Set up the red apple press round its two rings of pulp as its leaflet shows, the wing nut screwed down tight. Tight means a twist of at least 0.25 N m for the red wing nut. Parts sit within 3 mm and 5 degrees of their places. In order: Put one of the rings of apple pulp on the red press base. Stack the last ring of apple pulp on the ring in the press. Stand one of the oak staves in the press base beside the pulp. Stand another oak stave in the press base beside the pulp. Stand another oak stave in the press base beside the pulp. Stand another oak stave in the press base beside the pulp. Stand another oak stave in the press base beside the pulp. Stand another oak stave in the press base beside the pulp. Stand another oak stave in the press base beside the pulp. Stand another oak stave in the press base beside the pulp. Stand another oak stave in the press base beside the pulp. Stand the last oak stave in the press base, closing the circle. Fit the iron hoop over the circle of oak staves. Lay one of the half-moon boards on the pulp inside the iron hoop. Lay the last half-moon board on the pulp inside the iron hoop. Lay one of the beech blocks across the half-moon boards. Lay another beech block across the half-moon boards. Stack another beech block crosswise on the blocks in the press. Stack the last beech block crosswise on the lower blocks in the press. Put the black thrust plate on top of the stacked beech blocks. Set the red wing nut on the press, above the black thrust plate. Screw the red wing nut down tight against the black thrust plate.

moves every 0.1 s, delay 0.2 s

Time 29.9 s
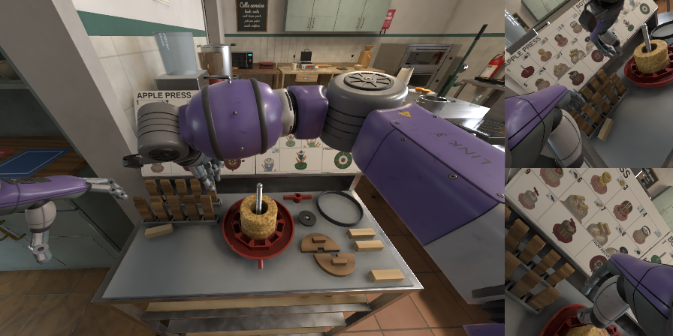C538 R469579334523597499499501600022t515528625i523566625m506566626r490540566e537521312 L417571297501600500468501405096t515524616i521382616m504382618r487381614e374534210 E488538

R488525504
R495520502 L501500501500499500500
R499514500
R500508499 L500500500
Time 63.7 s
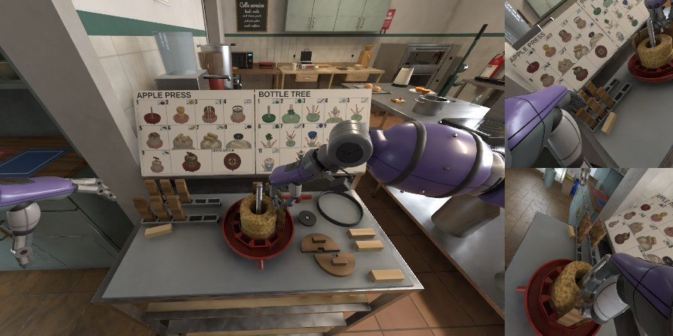C538 R518587324502600498408502540005t515535625i525553626m506556625r490543556e606542285 L413571296500600500470500405096t515524616i521382616m504382618r487381614e374532207 E488538

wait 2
Lt500499501i501502502m500501501r500503501
Lt502495504i502506505m501504503r499522503
Lt501491506i502507506m502508506r501564489
Ri495487495 Lt501490506i502508505m502510506r502573461
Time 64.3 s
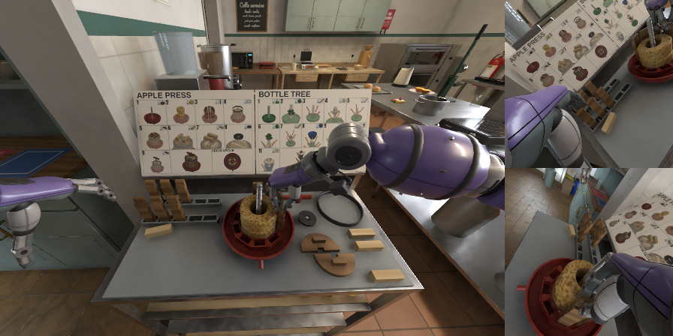C538 R518588324502600498408502540005t515535625i525553626m506556625r490543556e606542285 L413571296500600500470500405096t515524616i521382617m504382618r487381615e374532207 E488538

Li501508504m501508505r503552453
Lt499496502
Lr501503487
Lr500501493
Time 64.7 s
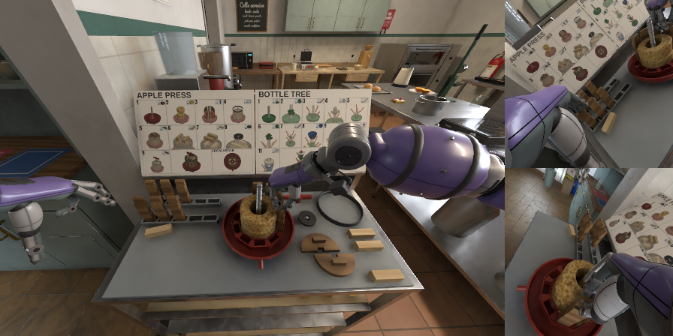C538 R518588324502600498408502539005t515535625i523554626m506556625r490543556e606542285 L413571296500600500470500405096t516514622i524391623m506392624r489457583e374532207 E488538

Rt504516495i499491496m500494497 L502501502500499501500t499496501i500506501m500504499r500500495
Rt501505499i500497499m500498499 L507507510501495504500t499491502i500512502m500509500
R500500501t500499500i500501500m500501500 L514513521501488508500t500486502i500514501m500511500
R500500501t500499500i499501500m500502500 L523517534502480513500t500487501i500512500m500512500
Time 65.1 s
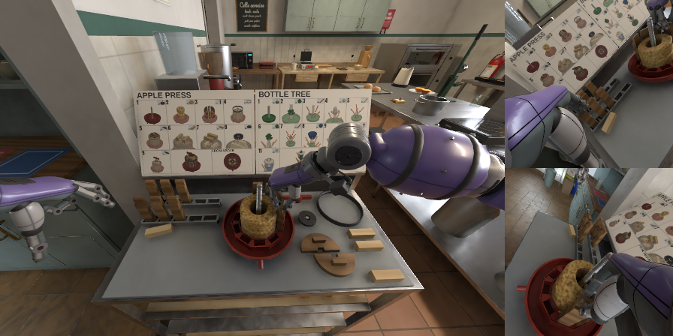C538 R518588324502600498408502539005t515535625i522554626m506556625r490543556e606542285 L413571296500600500470500404096t515513623i524394624m506393626r490460568e374533207 E488538

Rt500498500i499502500m500502500 L530517545503476516500i500510500m500512500e519539590
Rt500498500i499502500m500502500 L533515551502481513500i500510500m500512500e530532590
R500499500t500495499i500511500m500506500r500499502 L534515552501488509500t500498498i500511500m500512500e536524577
R500494499t501494499i501511500m500507500r500499505 L532520549501494505500t500492499i500510500m500512500e537519559
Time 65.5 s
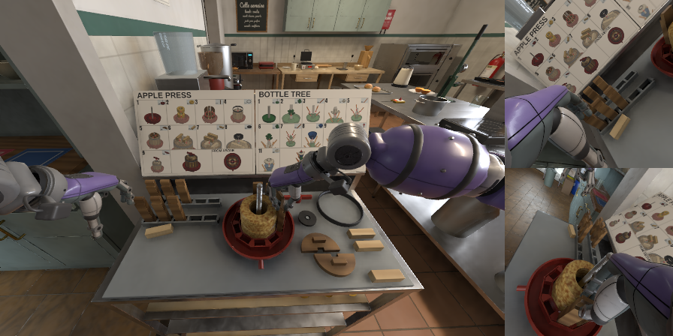C538 R518588324502600498408503540009t514532625i522556626m506558625r490543556e606542285 L422578310483599500496499400071t515496626i524412626m506409625r490460566e377546233 E488538

R500489499t501496499i501508499r500499505 L527522542501497503500t500490500i500512500m500512500e532515541
R500487499t500499500i501502499r500499506 L520523531t500489500i500513500m500512500
R502488500r500499505 L512522519t500489500i500506500m500511500
R508488499500501500500i501499500r500499504 L505519509t500489500i500505500m500505500
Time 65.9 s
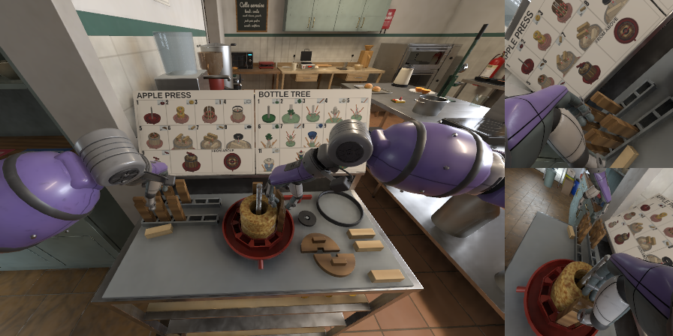C538 R518586324502600499408502540023t515527624i522566626m506564625r490542560e606541285 L435586331475597498508500400051t515490624i524425626m506424625r490460566e392554260 E488538

R515489497500502500500t500501500 L501517502t500489500m500504500
R523489495500503500500r500500501 L500511500t500498499i500504499m500502499
R531491494500504500500r500500501 Lt501489498i499508498m500507498r500499498
R542493491500507501500 Lt500497500i500500499m501500500r500499500
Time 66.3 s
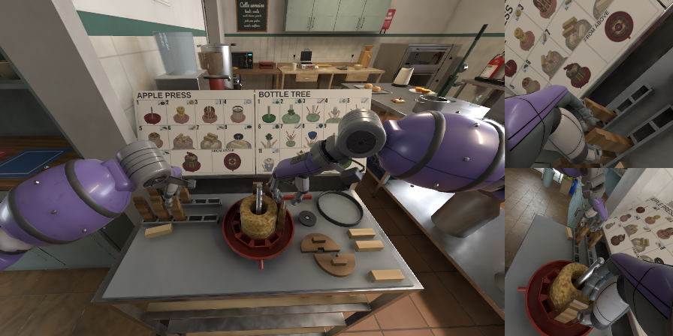C538 R521581323502600499409502541023t515528624i523565625m506565625r490540565e609539282 L438594336474597498509500400029t515477625i524433626m506433625r490460566e396559263 E488538

R551496489500509501500 Lt500492499i500502500m500502500r500500499
R555500486501512500500 Lt501486496i499504499m500505498r500500497
R554505485500513500500 Lt499501501i500498501m500498501r500500501
R553505487500512501500e511485442
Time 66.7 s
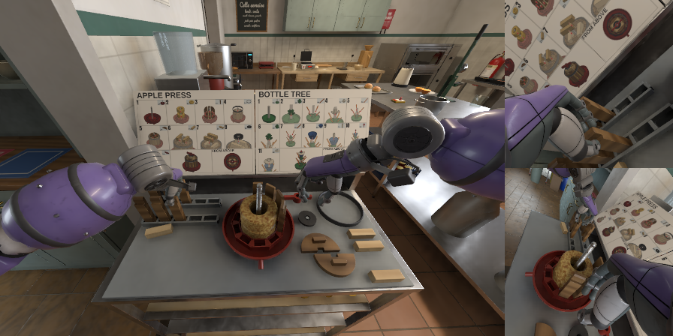C538 R539577319501600499413501550022t515528624i524565625m506565625r490540566e619534264 L438595336474597498509500400019t516471624i523437625m506436625r490459565e396559263 E488538

R550503490500511500500 Lt499510503i501495501
R537500493500508500500 Lt500504500m500498500
R524500496500504500500 Lt500501500
R512499499
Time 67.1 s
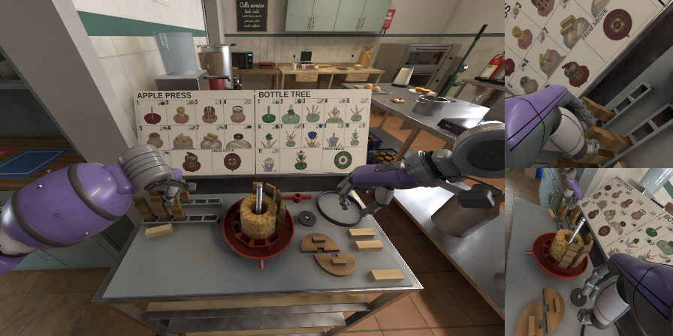C538 R562579314500600500424500565022t515528624i524565625m506565625r490540566e624527240 L438595336474597498509500400021t515471625i523435625m506435626r490459566e396559263 E488538

R503500500
hold
hold
L499501500499499500500t500496500i500503500m500503500
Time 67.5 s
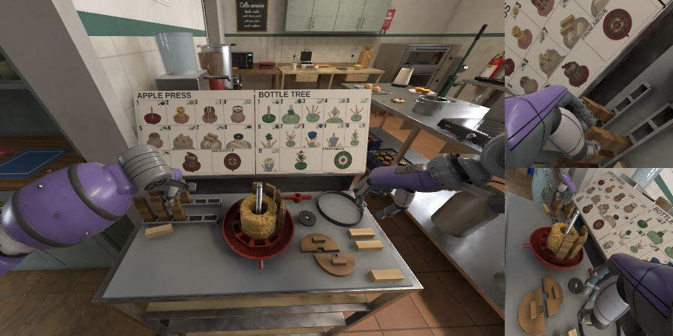C538 R568579313500600500426500568022t515528624i524565625m506565625r490540566e624526234 L438595336474597498509500400022t515472625i524435625m506434625r490459566e396559263 E488538

L499502500499498499500t500494500i500505500m500505500
Lt500494500i500505500
Lt500495500i500505500m500505500
Lt500495500i500505500m500505500
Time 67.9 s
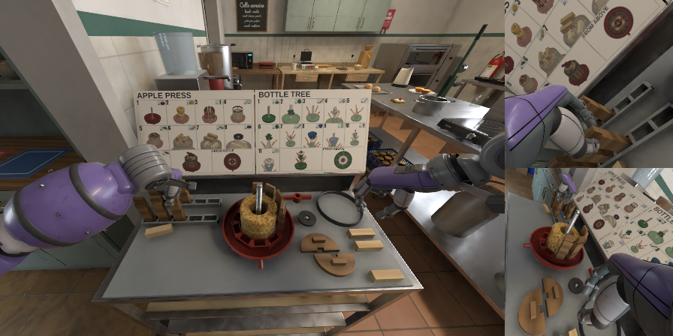C538 R568579313500600500426500568022t515528624i524565625m506565625r490540566e624526235 L437596336475597497510499401015t515468625i524438625m506438625r490459566e396559263 E488538

Lt500495500i500505500m500505500
Lt500499500i500506500m500505500
Lt501492497i499503498m500503498r500500499
Lt502484494i498506497m499505497r500500497
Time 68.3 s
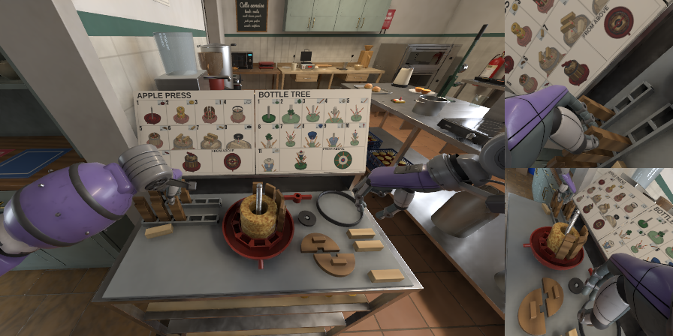C538 R568579313500600500426500568022t515528624i524565625m506565625r490540566e624526235 L437596336475597497510499401007t515465625i524443626m506442626r490459566e396559263 E488538

L500499500t503477490i498507496m499507495
L500490500t502479492i498509497m499508496r500500497
L500481500i498511496m500509496r500500497
L500479501500502500500t502481493
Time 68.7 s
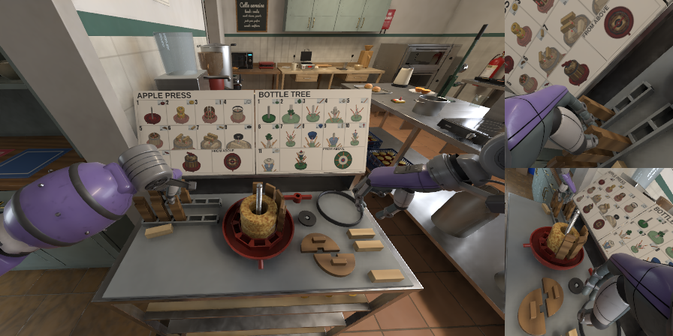C538 R568579313500600500426500568022t515528624i524565625m506565625r490540566e624526235 L437595336475597497510499401005t515462624i524442625m506442625r490459564e396559263 E488538

L501480501499505500500r500500497
L504478501500515500500
L510476500500527500500r500499497e489485494
L519475500500537500500e490485495
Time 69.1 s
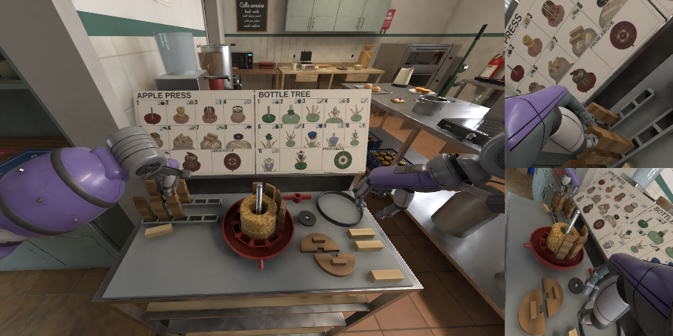C538 R568579313500600500426500568022t515528624i524565625m506565625r490540566e624526235 L438586336475597498504499400005t515462624i523443625m507442625r490459560e396556264 E488538

L529476501500544500500e495488499
L537481501500548499500r500499498
L542487501500548499500
L546494502500548499500
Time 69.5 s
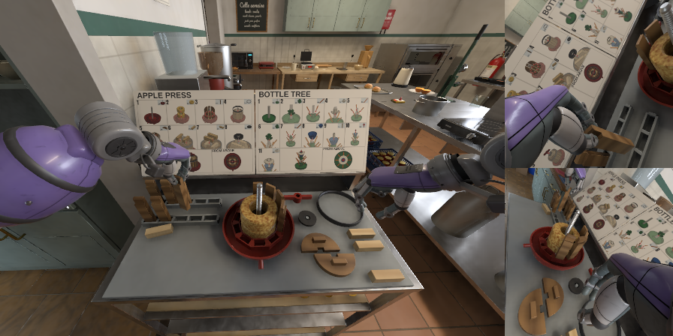C538 R568579313500600500426500568022t515528624i524565625m506565625r490540566e624526235 L448576337477597512448499414005t515462624i523443625m507442625r490458558e393550263 E488538

L549500502500548499500
L548506502500548499500
L546509502500548499500
L541511502500547500500
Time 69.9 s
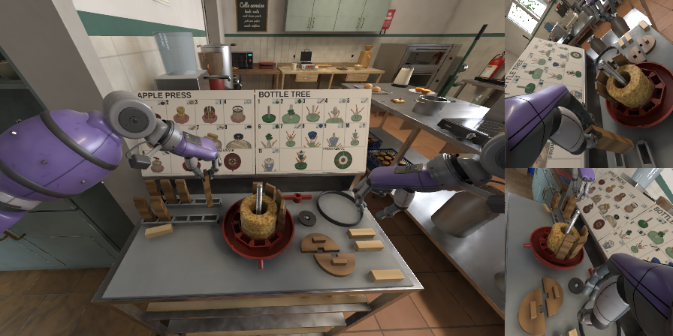C538 R568579313500600500426500568022t515528624i524565625m506565625r490540566e624526235 L466573338489597523408499461005t515462624i523443625m507442625r490458556e399549270 E488538

L535512503501547500500
L529512503501545499500
L523510503500542499500
L515507503500532500500
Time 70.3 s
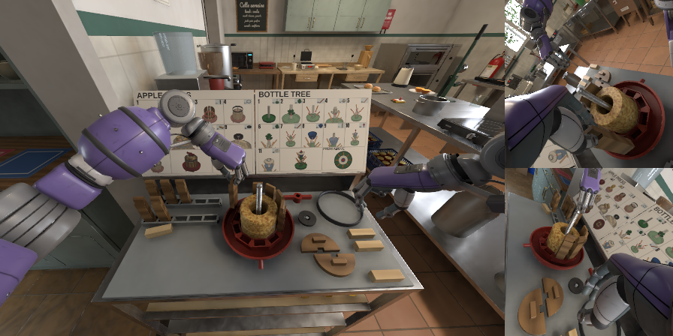C538 R568579313500600500426500568022t515528624i524565625m506565625r490540566e624526235 L486579339510597523408500540005t515462624i523443625m507442625r490458556e417551283 E488538

L508504502500521500500
L503502501501510501500
L501501501501504501500
hold
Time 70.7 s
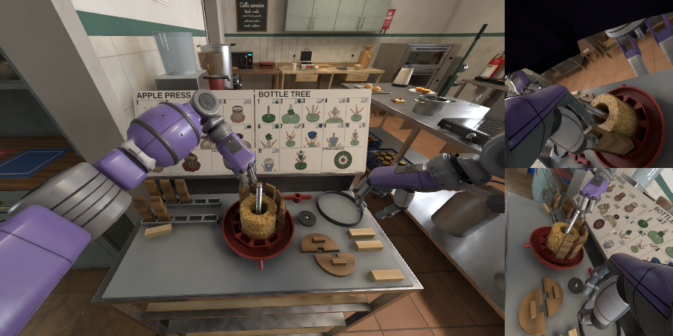C538 R568579313500600500426500568022t515528624i524565625m506565625r490540566e624526234 L492581340520597516433501574005t515462624i523443625m507442625r490458556e435547290 E488538

hold
hold
L499500501500501500500
L498500501499504499500
L499501501498505498500
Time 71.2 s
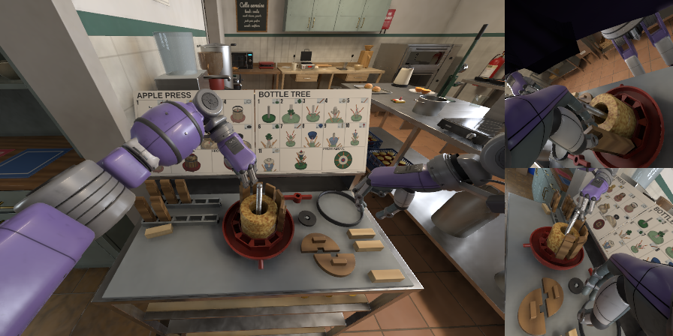C538 R568579313500600500426500568022t515528624i524565625m506565625r490540566e624526235 L492582340519597517434500575005t515462624i523443625m507442625r490458556e437546290 E488538

L500503500
L500504500
L500505500
L500505500
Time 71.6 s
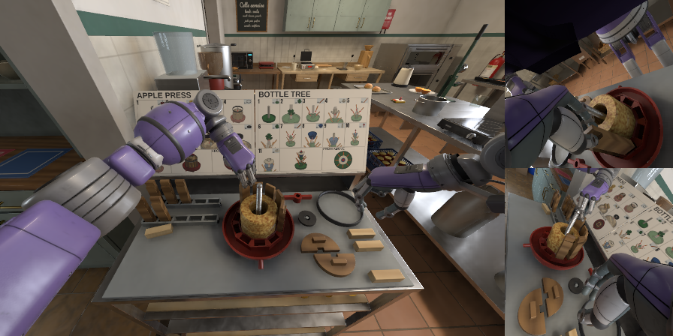C538 R568579313500600500426500568022t515528624i524565625m506565625r490540566e624526234 L492582340522597514438503579005t515462624i523443625m507442625r490458556e439546291 E488538

L500506500
L500506500t501482493m499510495r500499499
L500506500
L500505500
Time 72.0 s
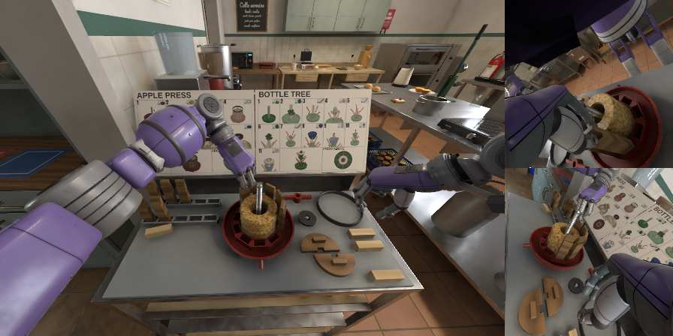C538 R568579313500600500426500568022t515528624i524565625m506565625r490540566e624526234 L492584340522597514438503579005t515462624i523443625m507442625r490458556e439547291 E488538

L500505500
L500506500
L500506500
hold
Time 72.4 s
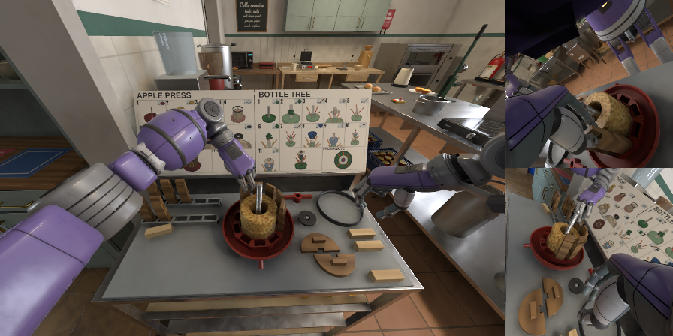C538 R568579313500600500426500568022t515528624i524565625m506565625r490540566e624526235 L492587340522597514438502579005t515462624i523443625m507443625r490457555e440548290 E488538

hold
Lt501487495i499507497m499507497
L500500500t500496499i500502499m500502499
Lt500501500i500499500m500499500
Lt500501500i500498500m500498500
Lt500502500i500498500m500498500
L500498500t500502500i500497500m500498500
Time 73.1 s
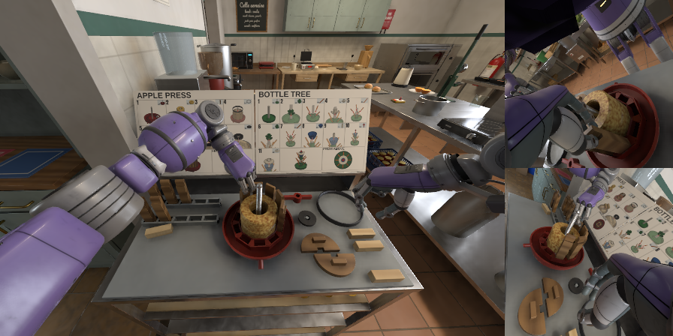C538 R568579313500600500426500568022t515528624i524565625m506565625r490540566e624526235 L492588340522597514438502579008t515464624i524442625m507442625r490457555e440549290 E488538

L500491500t500506500i500494500m500494500r500501502
L499483500500499500500t500506500r500502506e496489502
L497478499499492501500r500502507
L492476499499482502500r500502507
L482473500498469502500r500501505
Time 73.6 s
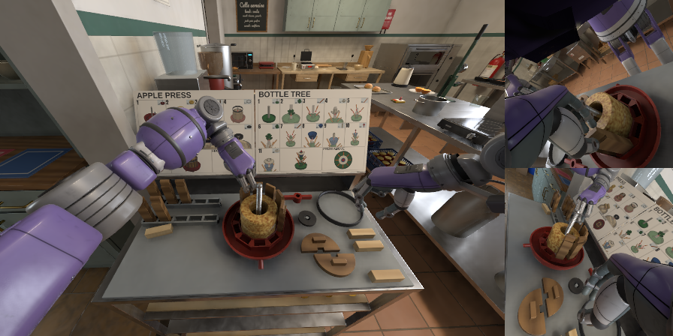C538 R568579313500600500426500568022t515528624i524565625m506565625r490540566e624526234 L492584340522597514438502578018t514469624i524436625m506436625r490458558e439547291 E488538

L471469501497458502500
L463473502496452502500
L459481504495450501500r500500501e450495475
L455491507494449500500e454495473
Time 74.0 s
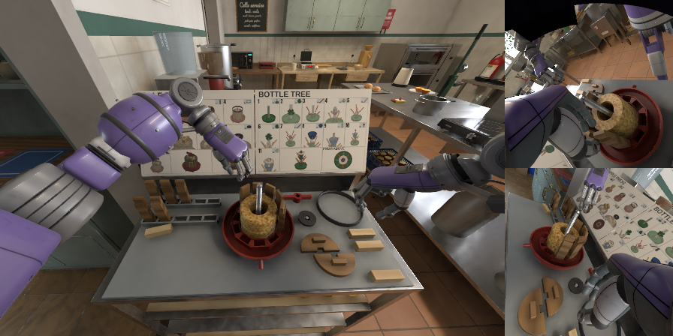C538 R568579313500600500426500568022t515528624i524565625m506565625r490540566e624526234 L484573341511598519411501545022t514471624i524435625m506435625r490460565e423546286 E488538

L453499509494449499500e461497473
L454509511495450498500e468501475
L455515513496451498500
L458522514496451497500
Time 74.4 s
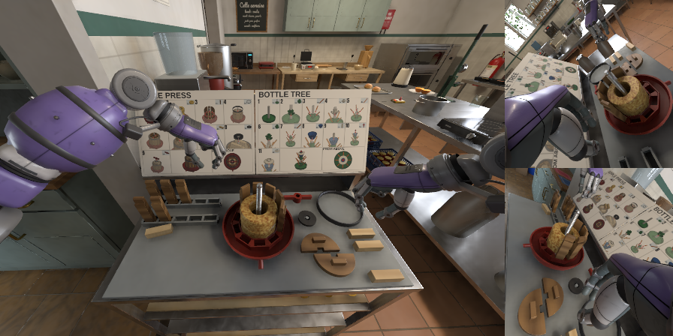C538 R568579313500600500426500568022t515528624i524565625m506565625r490540566e624526235 L464568343497599513404501470022t514471624i524435625m506435625r490460566e404544275 E488538

L462526515497451496500
L466533517497450496500
L471535517498453496500
L481533514499462497500
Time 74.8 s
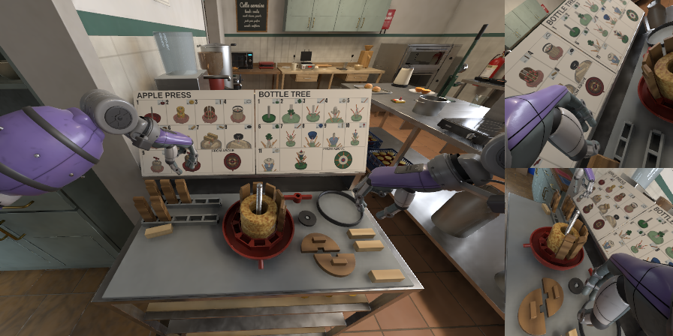C538 R568579313500600500426500568022t515528624i524565625m506565625r490540566e624526234 L446577349495600504450501413022t514471624i524435625m506435625r490460566e395546267 E488538

L490527510500473498500
L496522505500486499500
L499519502
L500512500
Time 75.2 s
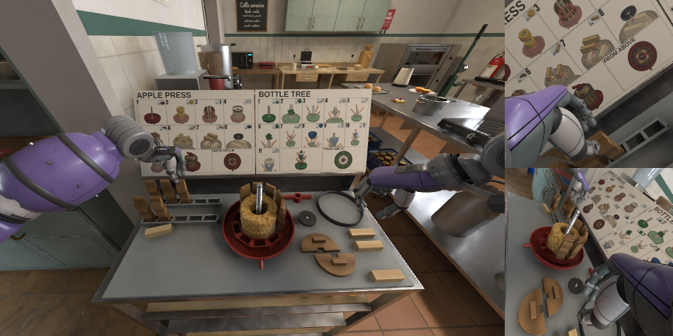C538 R568579313500600500426500568022t515528624i524565625m506565625r490540566e624526234 L437590354500600500505500400022t514471624i524435625m506435625r490460566e397553267 E488538

Le499498500
L500501500
hold
hold
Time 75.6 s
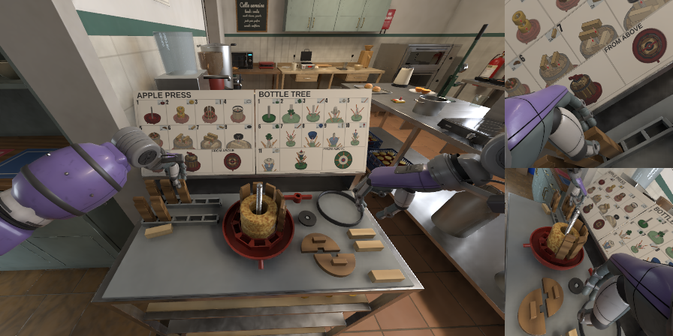C538 R568579313500600500426500568022t515528624i524565625m506565625r490540566e624526234 L436595355500600500509500400022t514471624i524435625m506435625r490460566e398554267 E488538

hold
L501500500500501499500t501497500i500503500m500502500
L501501499499502499500t501495500i500505500m500505500
hold
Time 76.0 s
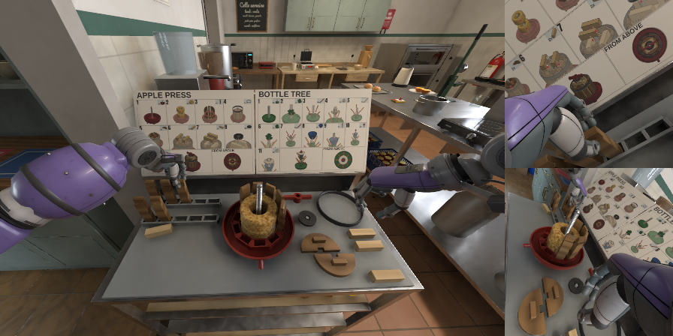C538 R568579313500600500426500568022t515528624i524565625m506565625r490540566e624526234 L436595355500600500508500400022t514471624i524435625m506435625r490460566e398554267 E488538

Lt500496500i500505500m500505500
Lt500496500i500505500m500505500
Lt500496500i500505500m500505500
Lt500496500i500505500m500505500
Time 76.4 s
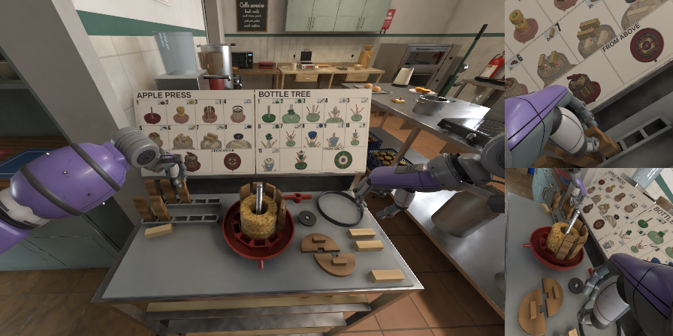C538 R568579313500600500426500568022t515528624i524565625m506565625r490540566e624526234 L437596355501600499507499400011t515466624i524441625m506440625r490460566e398554267 E488538

Lt500496499i499502499m500502499
Lt501488496i499505498m499504497r500500498
L500499500t502481492i498507496m499507495r500500497
L500490500t502480492i498509496m499509496
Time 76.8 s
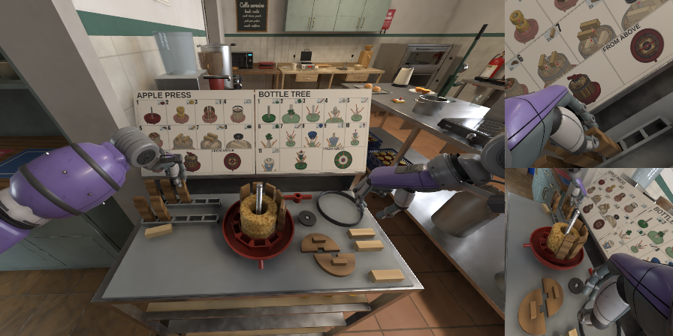C538 R568579313500600500426500568022t515528624i524565625m506565625r490540566e624526234 L436595355501600499507499400007t515466625i524444626m507443626r490460566e398554267 E488538

L500480500i498510496r500500497
L500478500500502500500i498511496r500500497
L502480498500506500500
L509478495500517500500m500509495r500500497
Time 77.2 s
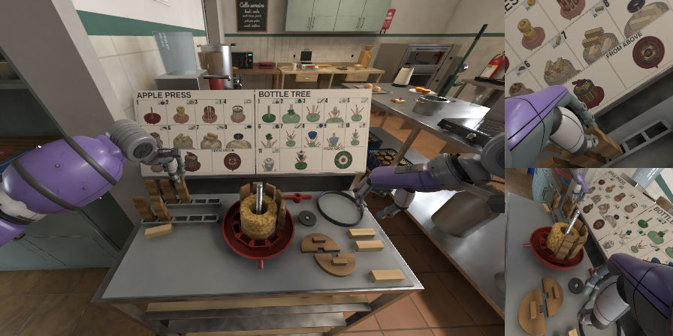C538 R568579313500600500426500568022t515528624i524565625m506565625r490540566e624526234 L436590354501600499506499400005t515463624i524443625m506443625r490460562e397553267 E488538

L517475490500529500500
L528475485500539500500
L538479482500545500500m499509496r500499498
L547486480500549500500
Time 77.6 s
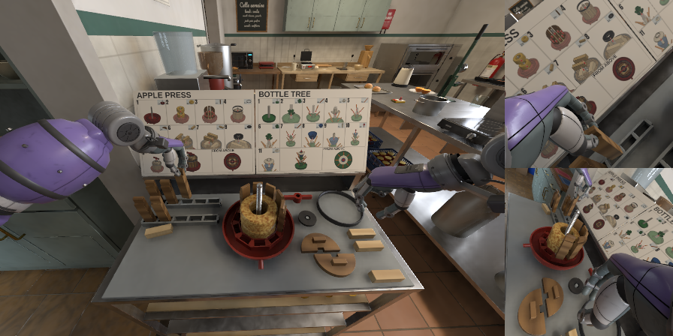C538 R568579313500600500426500568022t515528624i524565625m506565625r490540566e624526234 L442580351500600499475499403005t515463624i524444625m507443625r490460559e396549267 E488538

L552493479500550499500
L554502479499548499500r500499498e525502521
L555508478499547500500
L553512478500547500500
